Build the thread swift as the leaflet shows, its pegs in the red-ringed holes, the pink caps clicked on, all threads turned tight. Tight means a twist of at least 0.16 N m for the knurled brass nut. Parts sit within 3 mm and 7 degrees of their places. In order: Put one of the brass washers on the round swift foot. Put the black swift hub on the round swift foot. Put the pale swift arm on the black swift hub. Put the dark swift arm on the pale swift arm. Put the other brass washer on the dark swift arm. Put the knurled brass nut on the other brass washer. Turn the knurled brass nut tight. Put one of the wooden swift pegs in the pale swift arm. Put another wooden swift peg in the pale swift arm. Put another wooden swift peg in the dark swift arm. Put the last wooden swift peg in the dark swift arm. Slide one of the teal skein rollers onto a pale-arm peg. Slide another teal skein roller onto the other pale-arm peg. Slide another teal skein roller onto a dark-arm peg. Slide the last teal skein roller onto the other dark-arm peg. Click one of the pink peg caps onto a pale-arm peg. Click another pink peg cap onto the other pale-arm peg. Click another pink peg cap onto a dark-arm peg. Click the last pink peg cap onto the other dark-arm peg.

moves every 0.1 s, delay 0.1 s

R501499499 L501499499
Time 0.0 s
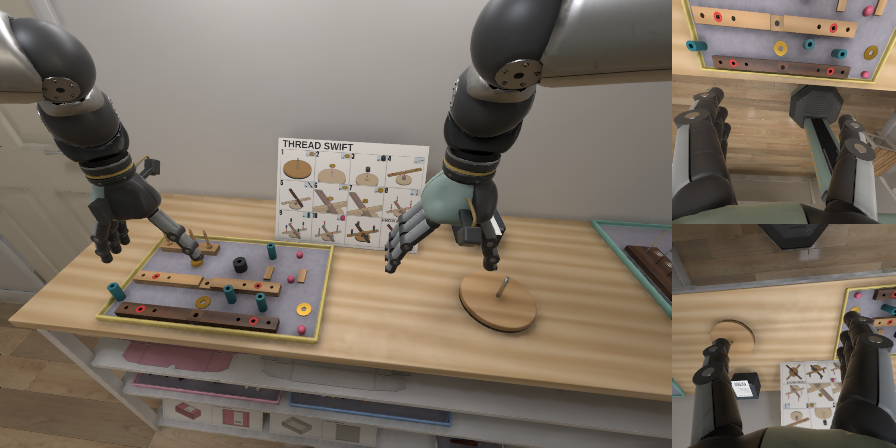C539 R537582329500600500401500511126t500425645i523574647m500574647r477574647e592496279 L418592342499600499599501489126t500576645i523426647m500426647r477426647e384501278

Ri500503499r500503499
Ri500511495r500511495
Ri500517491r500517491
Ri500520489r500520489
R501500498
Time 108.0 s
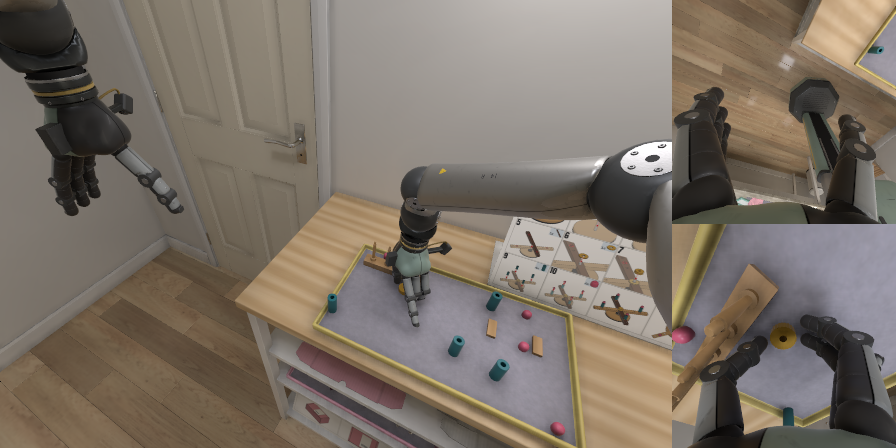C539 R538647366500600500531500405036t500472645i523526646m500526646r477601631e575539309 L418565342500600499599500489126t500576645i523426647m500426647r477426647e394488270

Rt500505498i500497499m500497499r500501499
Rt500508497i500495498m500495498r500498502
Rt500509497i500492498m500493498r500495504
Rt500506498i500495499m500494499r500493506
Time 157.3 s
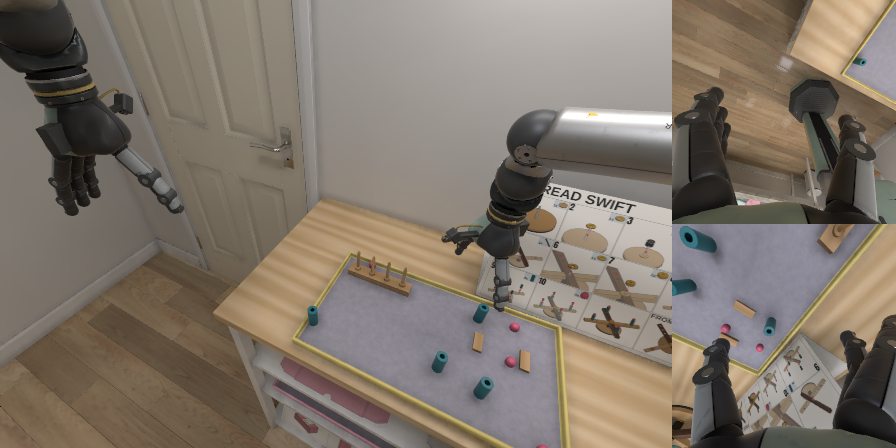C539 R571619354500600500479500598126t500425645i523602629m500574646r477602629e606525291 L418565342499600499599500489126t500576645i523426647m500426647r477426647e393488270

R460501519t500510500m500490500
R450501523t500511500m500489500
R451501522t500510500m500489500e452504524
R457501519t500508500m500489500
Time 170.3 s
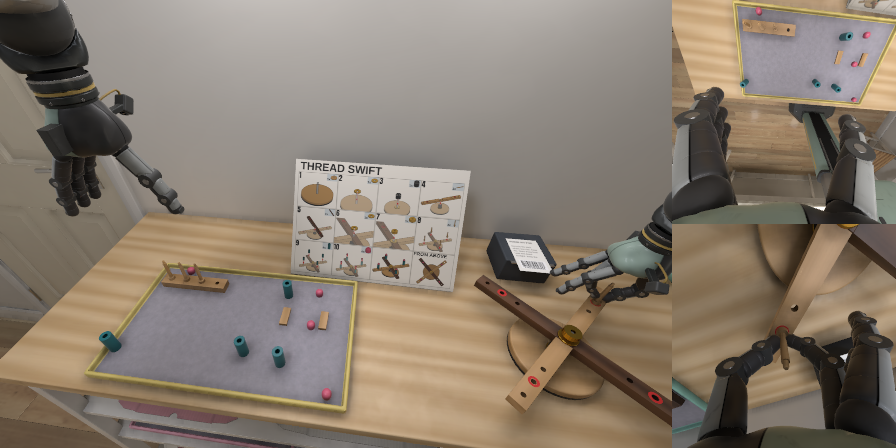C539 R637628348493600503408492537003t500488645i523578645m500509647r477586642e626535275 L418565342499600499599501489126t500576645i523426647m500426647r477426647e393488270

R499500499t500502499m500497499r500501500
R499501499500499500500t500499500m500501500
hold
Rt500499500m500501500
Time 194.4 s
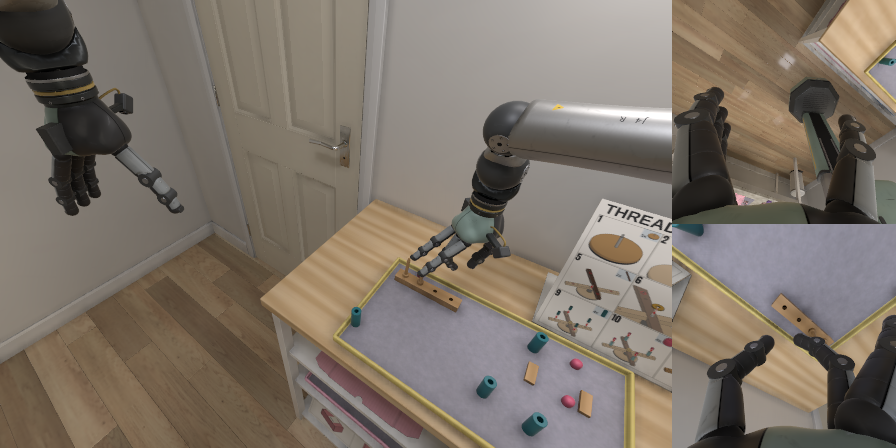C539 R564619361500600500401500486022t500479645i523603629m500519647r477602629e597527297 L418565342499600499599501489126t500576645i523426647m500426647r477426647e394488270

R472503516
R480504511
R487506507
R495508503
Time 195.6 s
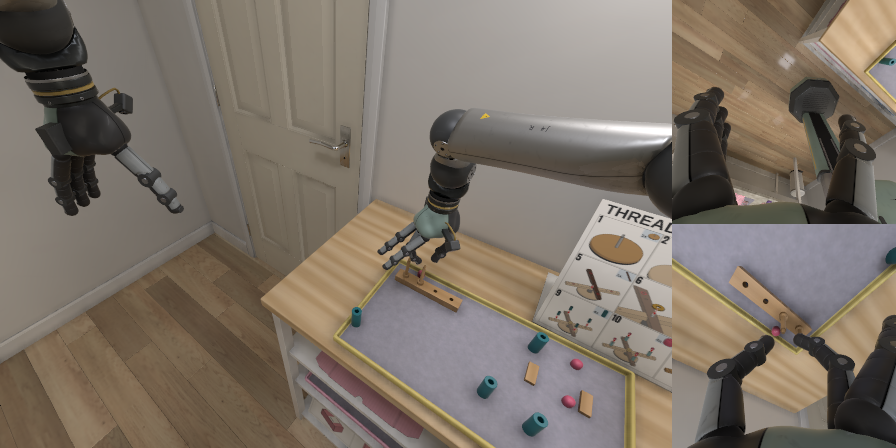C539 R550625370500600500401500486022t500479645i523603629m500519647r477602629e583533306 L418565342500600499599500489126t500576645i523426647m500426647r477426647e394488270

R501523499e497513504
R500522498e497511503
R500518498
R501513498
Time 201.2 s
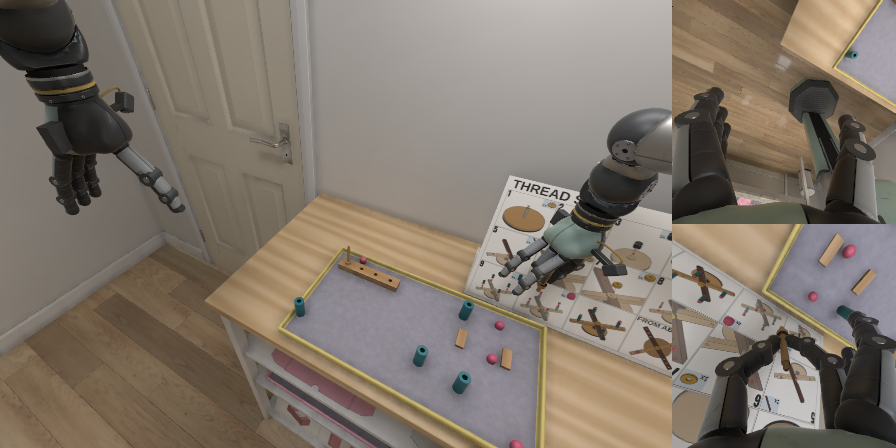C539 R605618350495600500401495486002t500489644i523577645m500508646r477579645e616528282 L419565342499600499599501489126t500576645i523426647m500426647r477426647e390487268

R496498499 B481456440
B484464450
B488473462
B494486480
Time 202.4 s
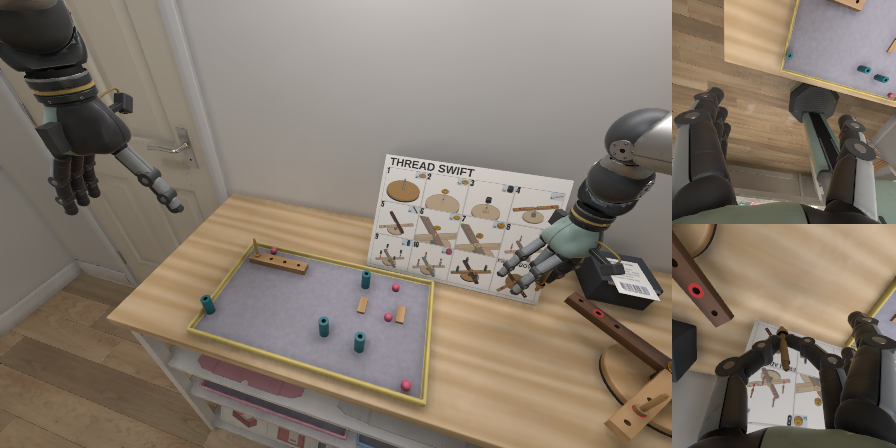C539 R604618351495600500401495486002t500489644i523577645m500508646r477579645e619528279 L418565342499600499599501489126t500576645i523426647m500426647r477426647e393488270

hold
hold
R511500495
R523501490
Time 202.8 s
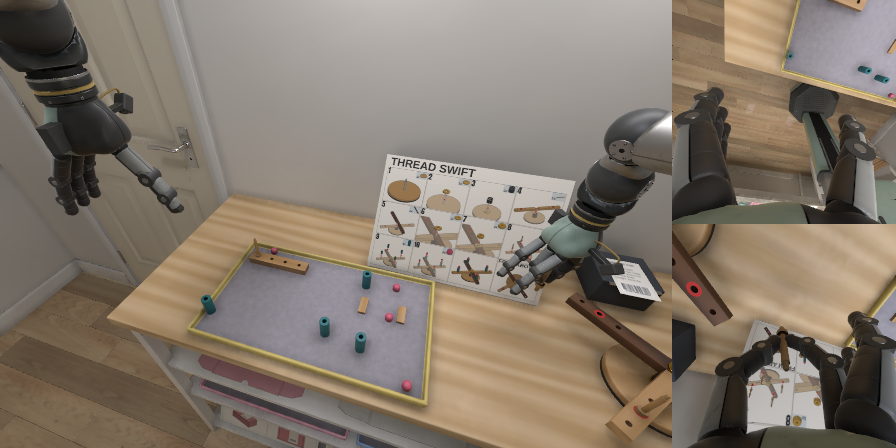C539 R604618351495600500401495485002t500489644i523577645m500508646r477579645e620528279 L418565342499600499599500489126t500576645i523426647m500426647r477426647e394488270

R536502486500500501500
R544503484
R544504484500500501500
R539504485
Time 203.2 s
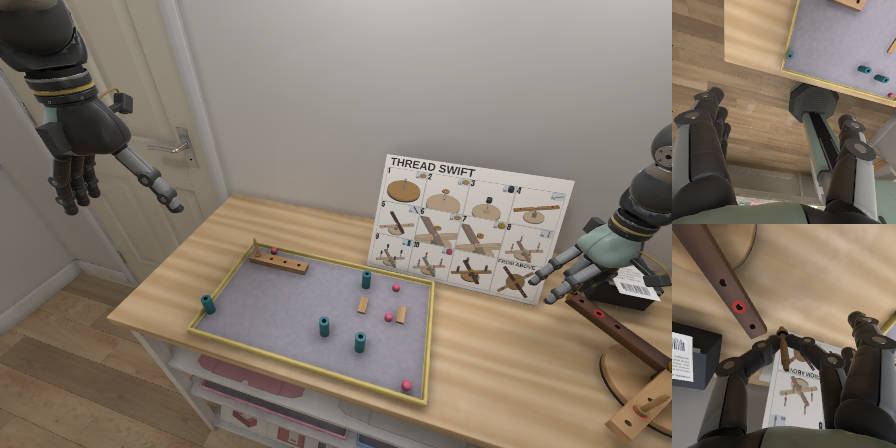C539 R621620345494600500401494485002t500489644i523577645m500508646r477579645e625530274 L418565342499600499599500489126t500576645i523426647m500426647r477426647e393488270

R531502488
R522501491500500500500e501500499
R511504495
R503506498
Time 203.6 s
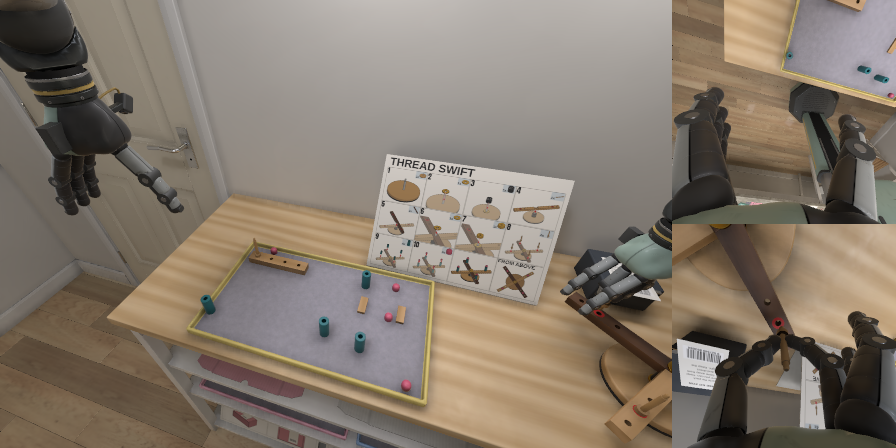C539 R633621341493600500401493486002t500489644i523577645m500508646r477579645e628531269 L418565342499600499599501489126t500576645i523426647m500426647r477426647e393488270

hold
R499500499
hold
R499499499
hold
R499500499
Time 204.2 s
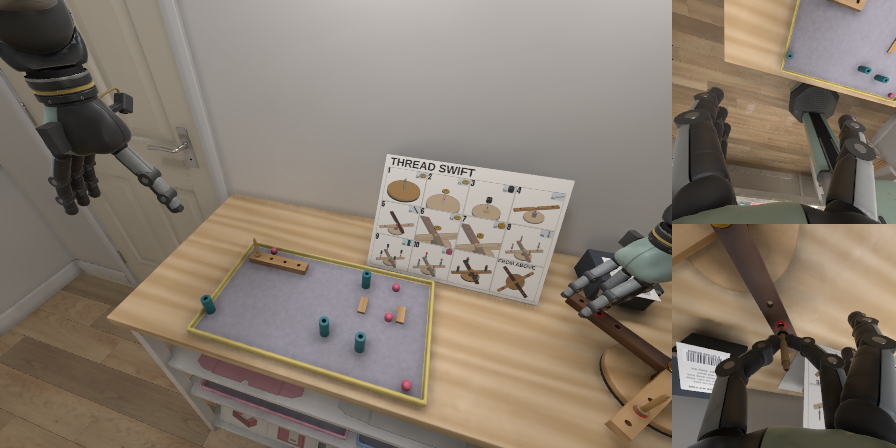C539 R634623341493600500401493486002t500489644i523577645m500508646r477579645e628532269 L418565342499600499599501489126t500576645i523426647m500426647r477426647e394488270

R500502498
R500504498
R500505498
R499503499
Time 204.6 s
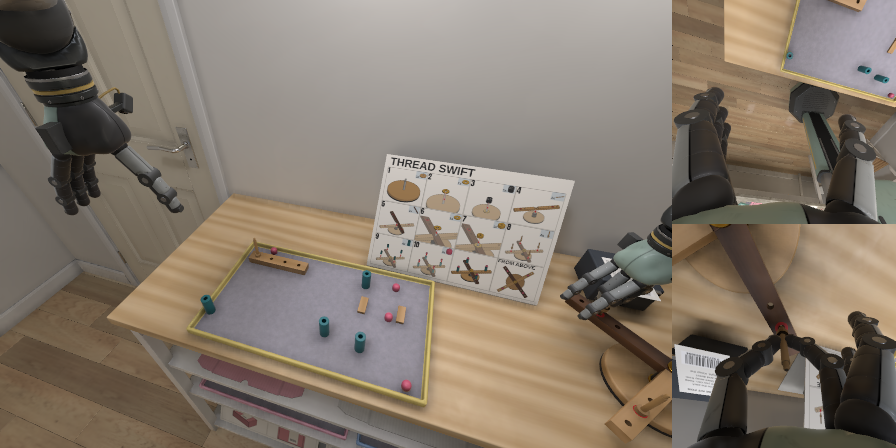C539 R634625341493600500401493486002t500489644i523577645m500508646r477579645e629533269 L418565342499600499599501489126t500576645i523426647m500426647r477426647e394488270

hold
R499499499
hold
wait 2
R499503499
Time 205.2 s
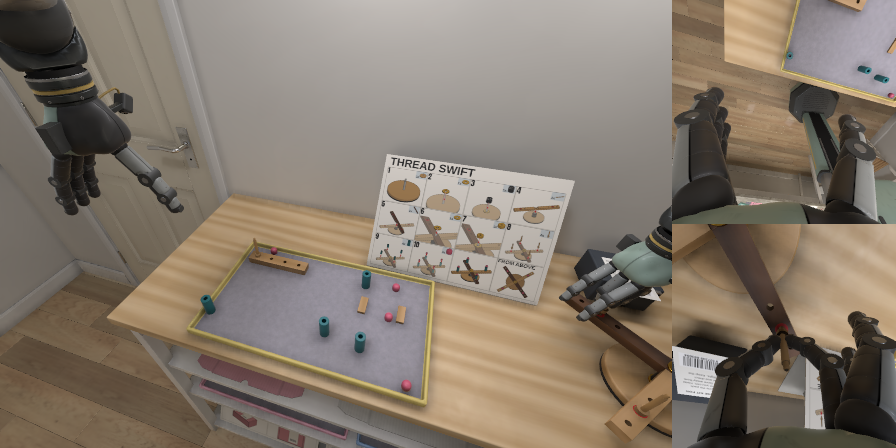C539 R634625341493600500401493485002t500489644i523577645m500508646r477579645e629533269 L418565342499600499599501489126t500576645i523426647m500426647r477426647e394488270

R499506499
R499505499
hold
hold
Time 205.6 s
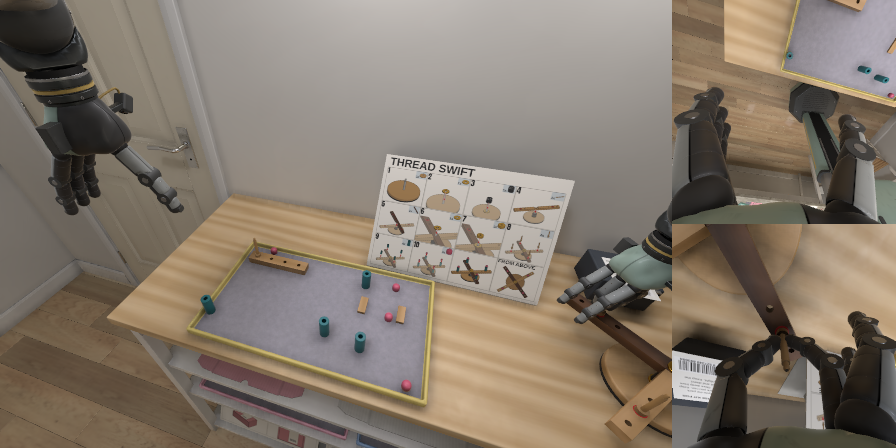C539 R634627341493600500401493485002t500489644i523577645m500508646r477579645e629534269 L418565342499600499599501489126t500576645i523426647m500426647r477426647e394488270

hold
R500499499t500507497m500488494
R500500499t500500499m500499500
Rt500499500m500501500
R499500499
Rt500499500m500500499
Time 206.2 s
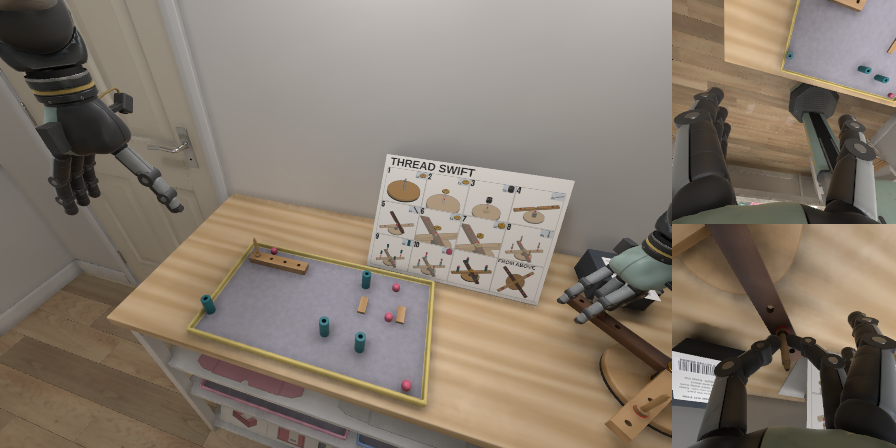C539 R634628341493600500401493486005t500487644i523577645m500510647r477579645e629534270 L418565342499600499599501489126t500576645i523426647m500426647r477426647e394488270

R499497498t500499500m500500499
R499486498t500495500i500502499m500505500r500502499
R499473499t500491500i500512494m500510500r500512493
R499464499i500517491m500509500r500514492
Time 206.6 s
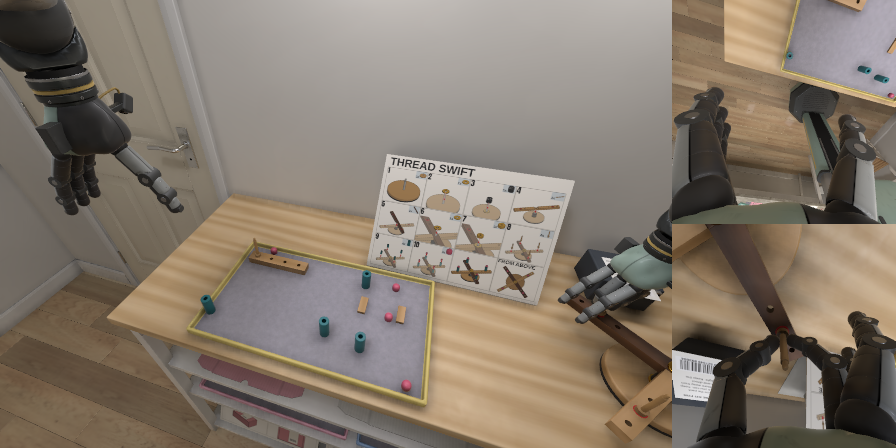C539 R634626340493600500401493486008t500486644i523578645m500511646r477579645e629533269 L418565342499600499599501489126t500576645i523426647m500426647r477426647e393488270

R497462499t500496500i500514492m500505500r500514492
R490466501i500513491r500513491
R482474504i500510492r500510492e490485507
R473487507r500507494e489488510
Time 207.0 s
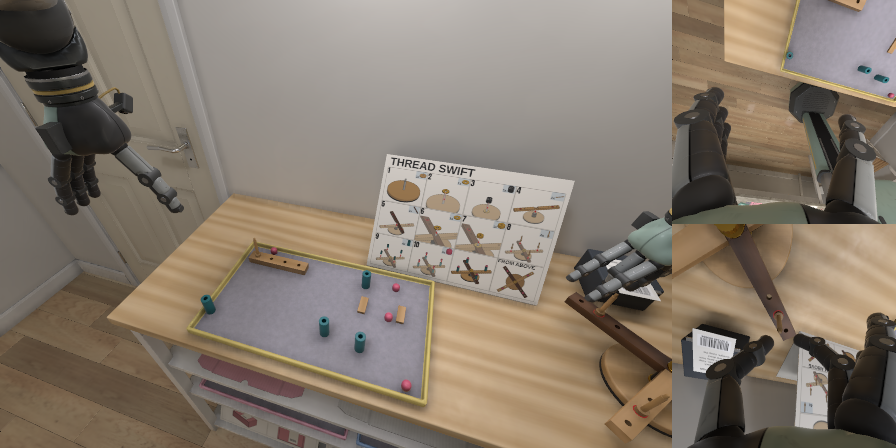C539 R632610341493600500401493485022t500479644i523594636m500519646r477595636e627527268 L418565342499600499599501489126t500576645i523426647m500426647r477426647e394488270

R463497510499500499500i500505496r500505496e489495513
R453503512e489501516
R446505514500500499500e485499520
R442506515
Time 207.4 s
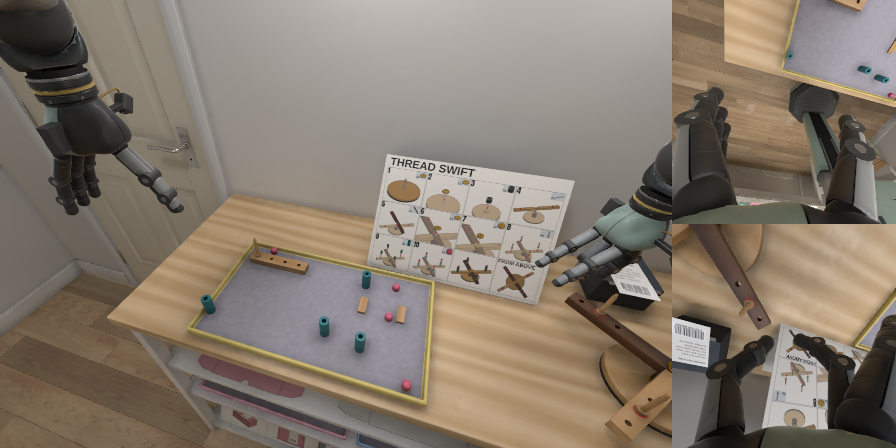C539 R617608345494600499401494486022t500479645i523603629m500519647r477603629e623524273 L418565342499600499599501489126t500576645i523426647m500426647r477426647e394488270

R441506515501500499500
R441506515
R441506516500500499500
R442506516500500499500e466499530
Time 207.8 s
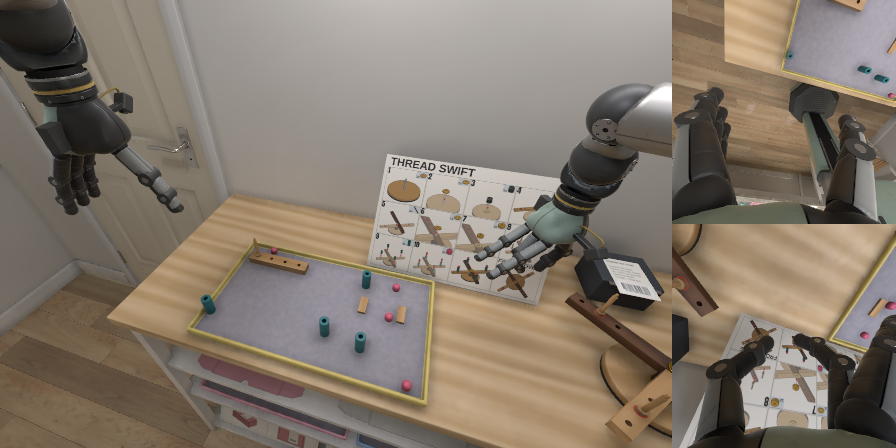C539 R591611353496600500401496486022t500479645i523603629m500519647r477603629e615524283 L418565342499600499599501489126t500576645i523426647m500426647r477426647e394488270

R443506515
R441505515501500499500e461500527
R442505515e455497525
R444505515e453500524
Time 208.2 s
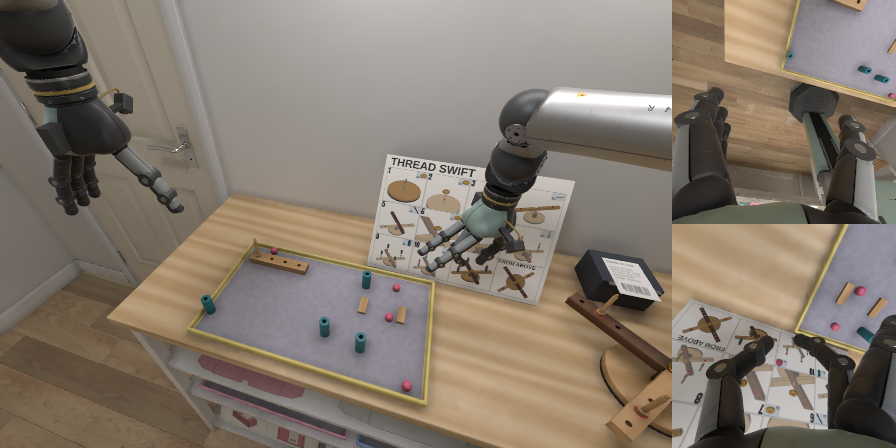C539 R565614360498600500401498486022t500479645i523603629m500519647r477603629e599524295 L418565342499600499599501489126t500576645i523426647m500426647r477426647e394488270

R447505514501500499500e454505522
R453505512e458507518
R464504509
R476502506
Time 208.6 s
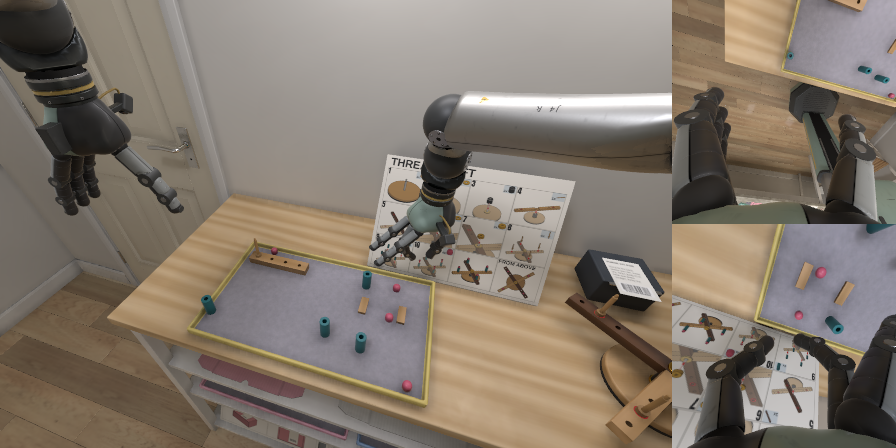C539 R542617366500600500401500486022t500479645i523603629m500519647r477603629e580525304 L418565342499600499599500489126t500576645i523426647m500426647r477426647e394488270

R486500503
R494500500
R499500499
hold
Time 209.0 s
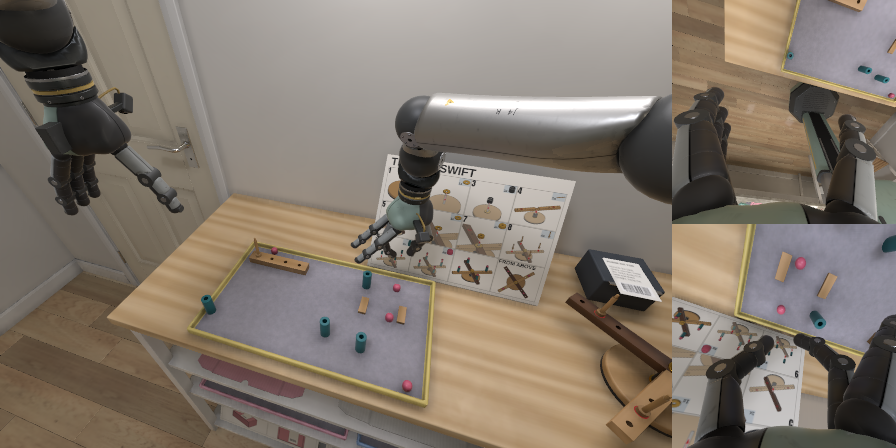C539 R534618368500600500401500486022t500479645i523603629m500519647r477603629e573526306 L418565342500600499599500489126t500576645i523426647m500426647r477426647e394488270

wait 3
R502499498
R503499498
hold
hold
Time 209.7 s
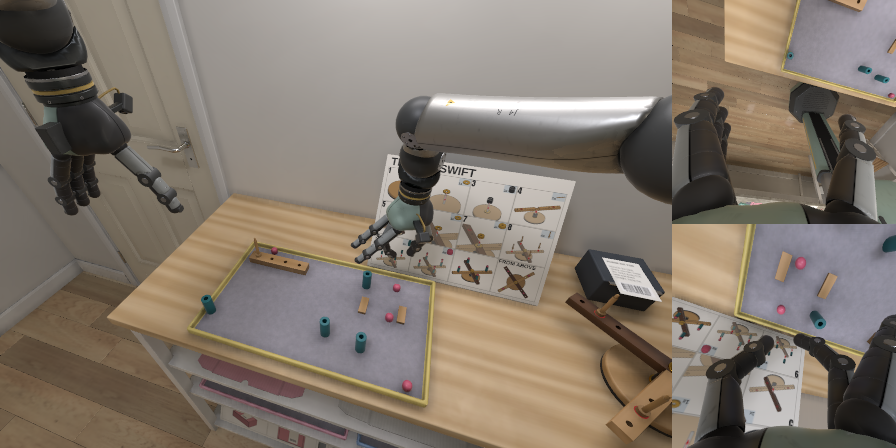C539 R534618368499600501401499486022t500479645i523603629m500519647r477603629e574526306 L418565342500600499599500489126t500576645i523426647m500426647r477426647e394488270

hold
B501502502
B506509513
B514520530
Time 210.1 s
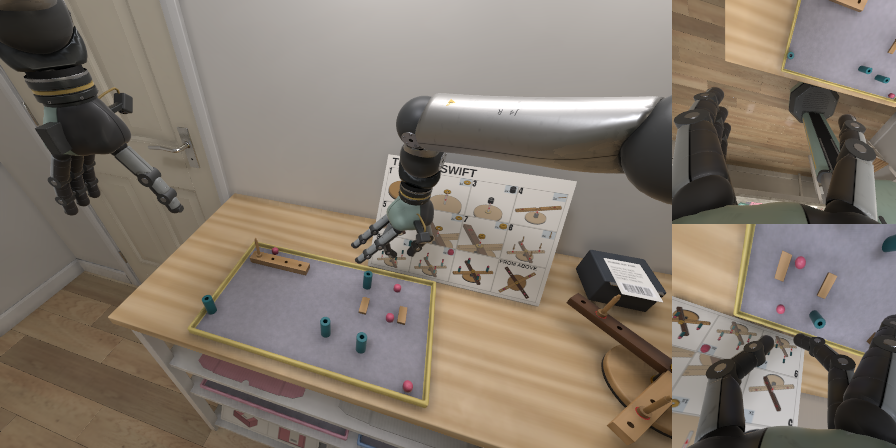C539 R534618369499600501401499486022t500479645i523603629m500519647r477603629e574526306 L418565342499600499599501489126t500576645i523426647m500426647r477426647e394488270

R497500501 B521532545
B525541556
B528546564
B528547565
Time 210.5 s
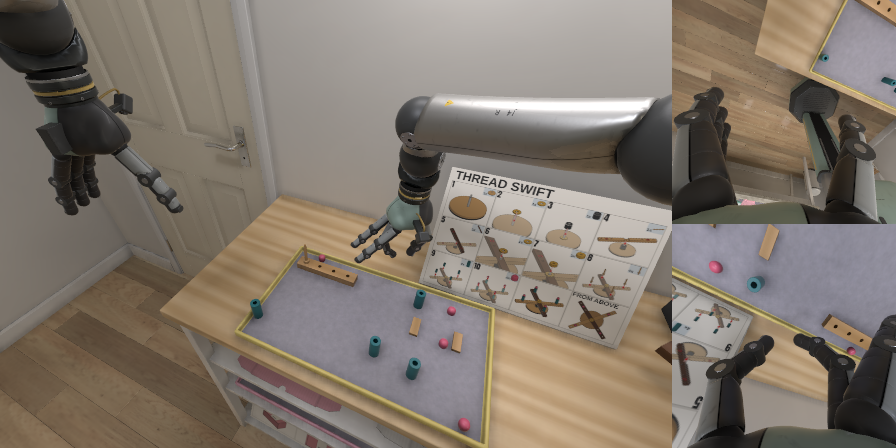C539 R533618369499600500401499486022t500479645i523603629m500519647r477603629e576526302 L417565342499600499599501489126t500576645i523426647m500426647r477426647e397488270

B526543560
B522535550
B516526538
R505499497500500500500 B508514521
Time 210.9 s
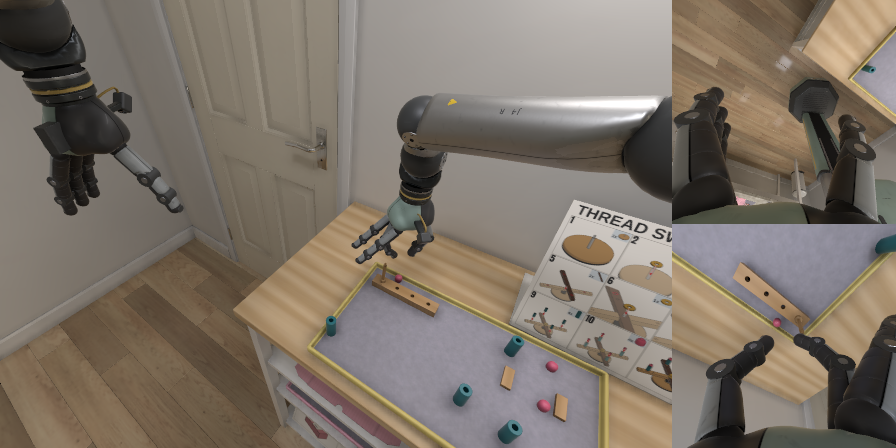C539 R535618368500600500401500486022t500479645i523603629m500519647r477603629e578526303 L419565341500600499599500489126t500576645i523426647m500426647r477426647e397488269

hold
hold
hold
hold
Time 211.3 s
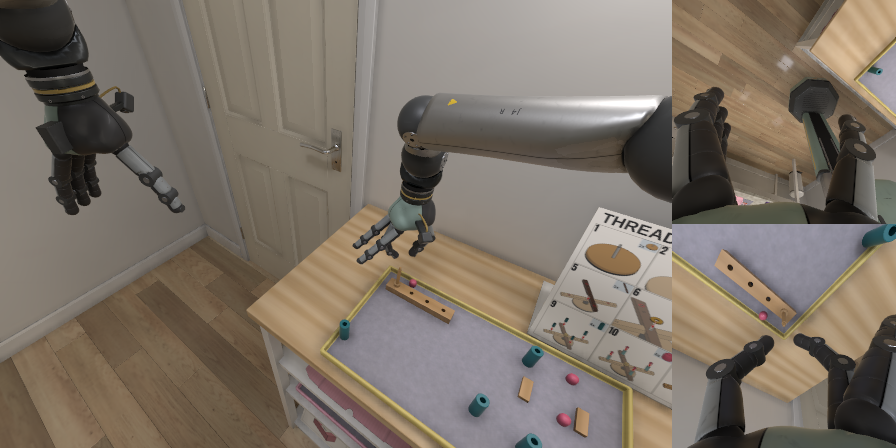C539 R535617368500600500401500486022t500479645i523603629m500519647r477603629e574526306 L419564342499600500599501489126t500576645i523426647m500426647r477426647e394487270

hold
hold
hold
hold
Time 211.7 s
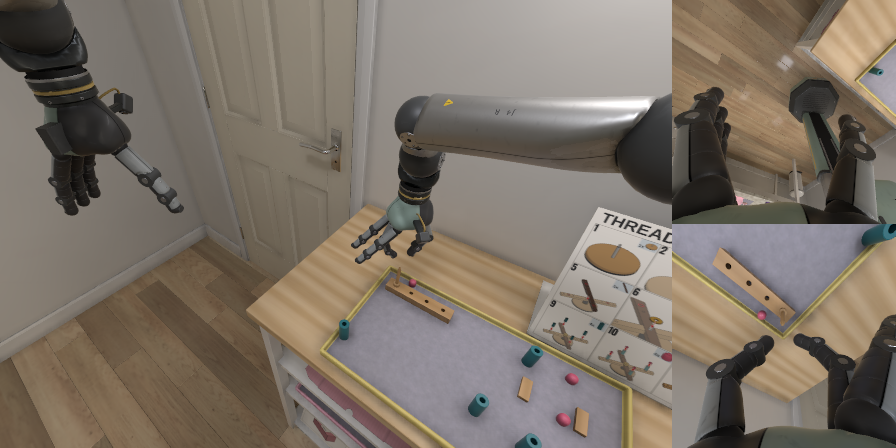C539 R534618368500600500401500486022t500479645i523603629m500519647r477603629e573526306 L418565342500600499599500489126t500576645i523426647m500426647r477426647e395488269

R503499498
hold
R500504499
R500511499
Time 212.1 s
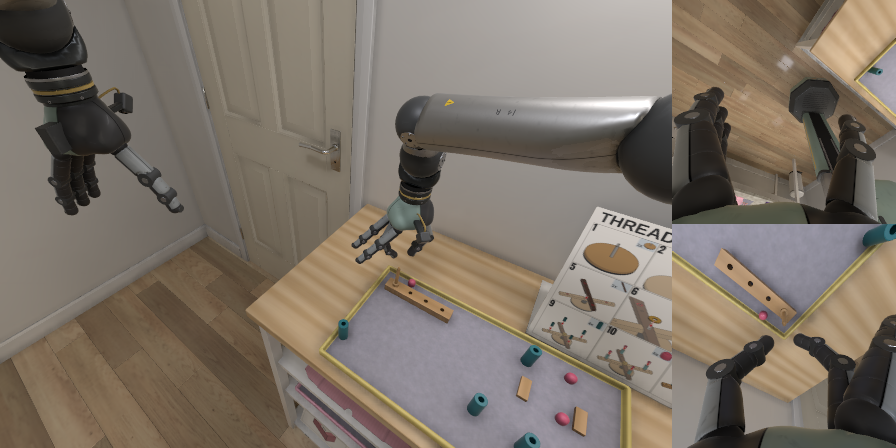C539 R534618369500600500401500486022t500479645i523603629m500519647r477603629e573526306 L418565342499600499599500489126t500576645i523426647m500426647r477426647e394488270

R502514499
R502512498
R502507498500500500500
hold
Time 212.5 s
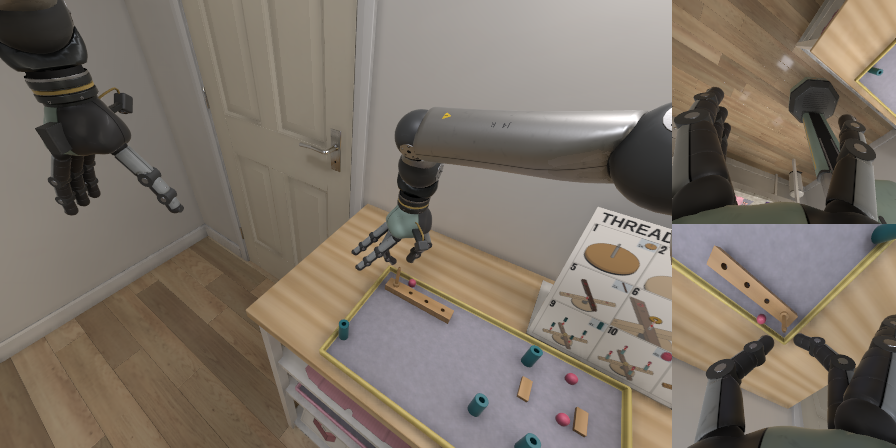C539 R535624368500600500401500486022t500479645i523603629m500519647r477603629e573529307 L418565342500600499599500489126t500576645i523426647m500426647r477426647e394488270

hold
hold
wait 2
R500499499
hold
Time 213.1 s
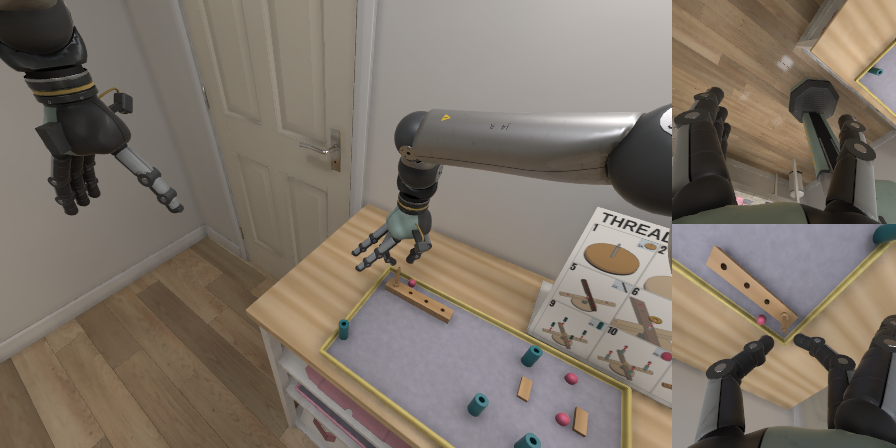C539 R535624368500600500401500486022t500479645i523603629m500519647r477603629e573530307 L418565342500600499599500489126t500576645i523426647m500426647r477426647e394488270

hold
hold
R500508499
R500517499
R501522499
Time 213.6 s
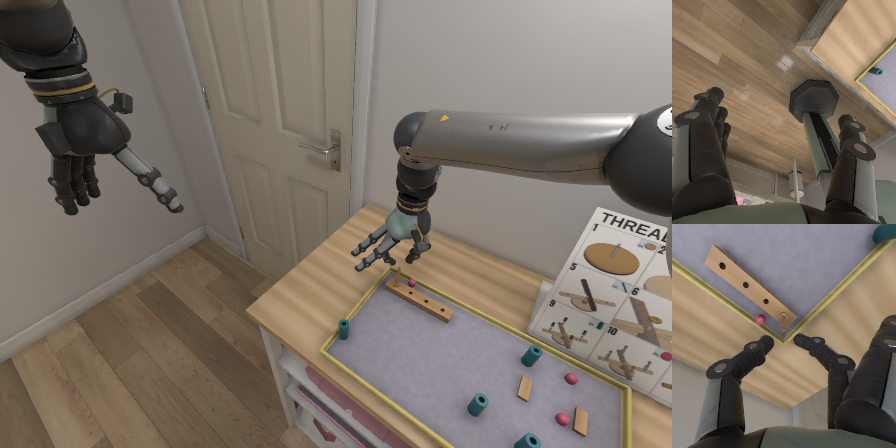C539 R534625369500600500401500485022t500479645i523603629m500519647r477603629e573531308 L418565342500600499599500489126t500576645i523426647m500426647r477426647e394488270

R502523499
R501521499
R501519498
R501514498
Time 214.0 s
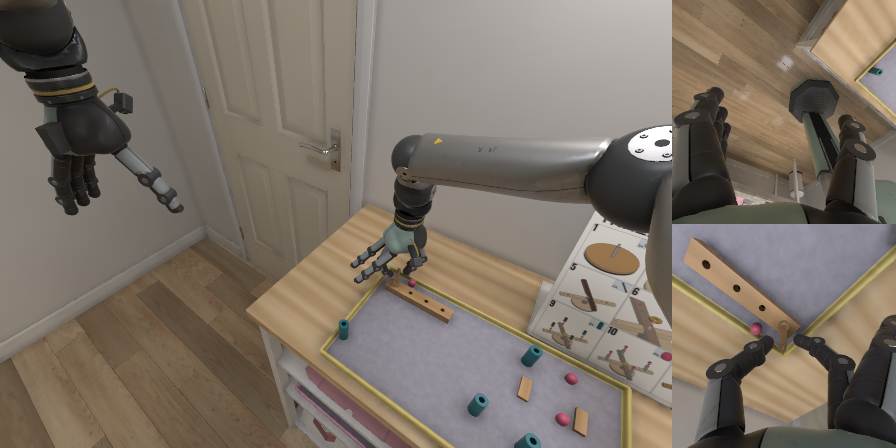C539 R534635369500600500401500486022t500479645i523603629m500519647r477603629e573537309 L418565342500600499599500489126t500576645i523426647m500426647r477426647e394488270

R501509499
R501503499
hold
hold
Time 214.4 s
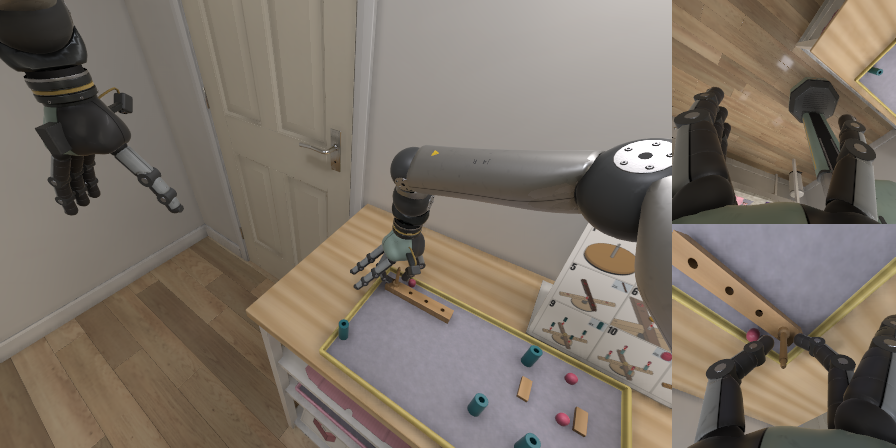C539 R534640369500600500401500486022t500479645i523603629m500519647r477603629e573540310 L418565342500600499599500489126t500576645i523426647m500426647r477426647e394488270

hold
R500500499t500503500m500497500
R500501499t500504500m500495500
hold
Rt500504500m500495500
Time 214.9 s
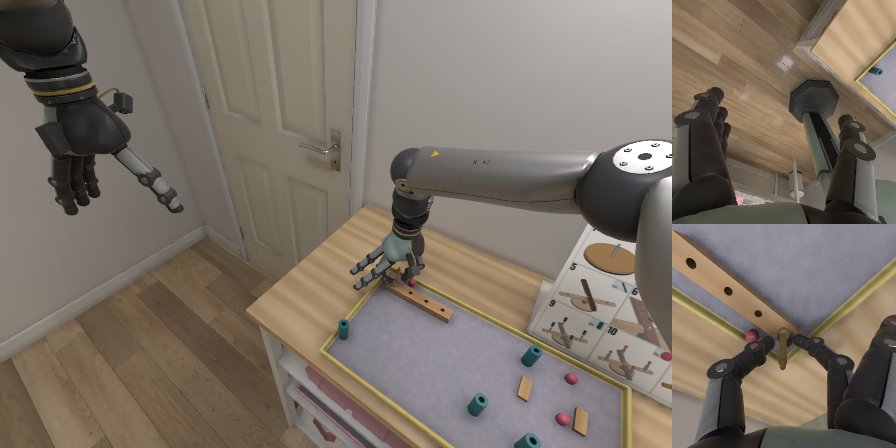C539 R534640369500600500401500486019t500481644i523603629m500517647r477603629e572540310 L418565342500600499599500489126t500576645i523426647m500426647r477426647e394488270

Rt500504500m500495500
Rt500504500m500495500
Rt500504500m500495500
Rt500504501m500495500
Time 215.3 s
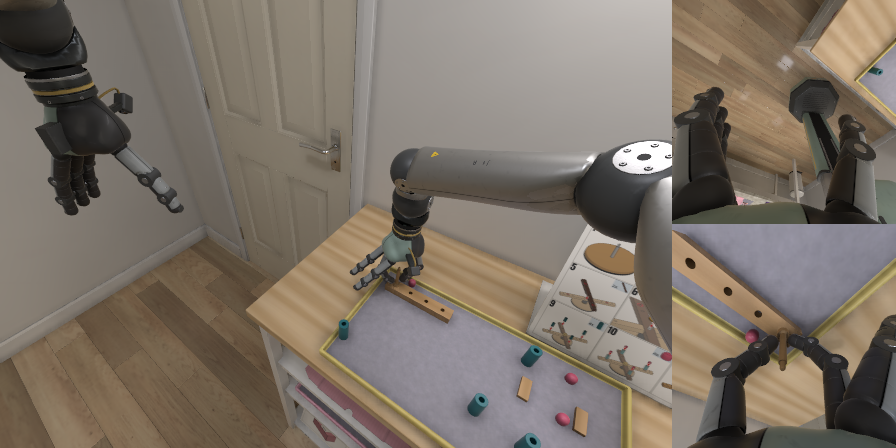C539 R534640369500600500401500486009t500485644i523603629m500511647r477603629e572540310 L418565342500600499599500489126t500576645i523426647m500426647r477426647e394488270

Rt500504501m500495500
Rt500502499m500494497
Rt500508496i500497502m500486493r500497503
R501499499t500514492i500494505m500478487r500494505
R501492499t500515492i500493505m500478487r500492506
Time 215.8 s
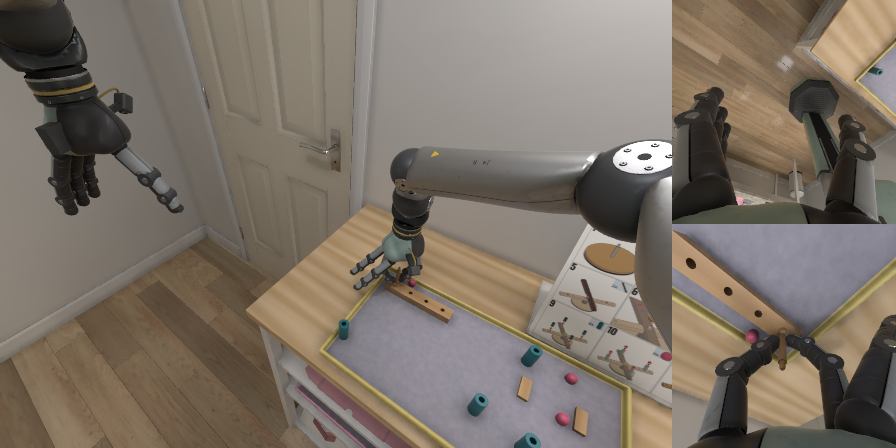C539 R534640369500600500401500486004t500487645i523602630m500508647r477602629e572540310 L418565342500600499599500489126t500576645i523426647m500426647r477426647e394488270

R501483498t500515493i500494505m500477488r500493505
R503479498i500494505r500494505
R506478497500499500500i500493504r500493504
R515481495500498500500i500493505r500493504e509487495
